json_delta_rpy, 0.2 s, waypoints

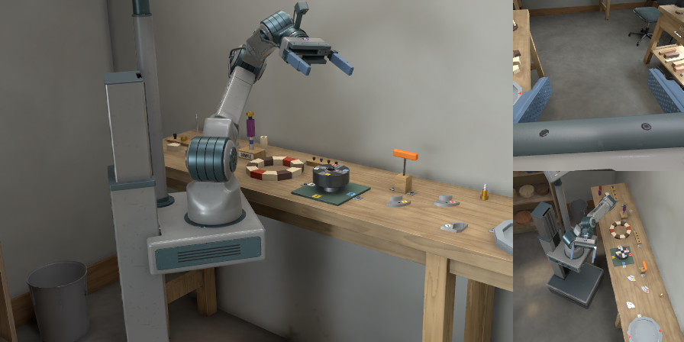R 298 -237 440, 27 -91 -32, -94 -32 13, 110. Base. Camera -188 -1682 720, 20 93 -32, 97 -23 -4

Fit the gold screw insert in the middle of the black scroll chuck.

{"arm": {"position": {"x": -0.3, "y": 0.0, "z": 0.1}}, "base": {"forward": 6.7, "left": 0.3, "turn_left": 6.7}}
